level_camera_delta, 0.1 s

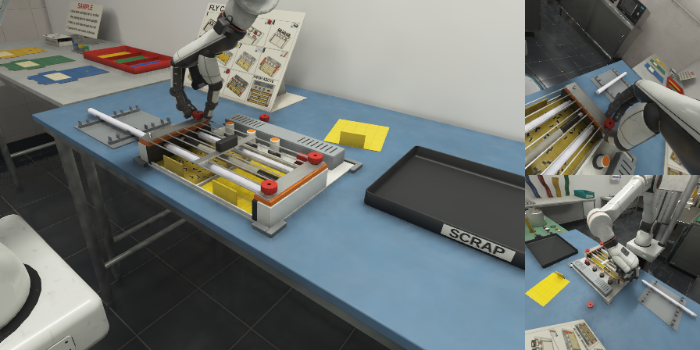R -147 296 807, -1 100 -1, -92 0 39, 26, tips 20 43 177, 34 90 178, 9 90 177, -14 61 79, -31 60 72. Base. Camera 380, 1 50 86, 100 -1 0

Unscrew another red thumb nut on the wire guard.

R499497499500544499510t500495500i500504500m500504500r500498505l500499505 B500500500
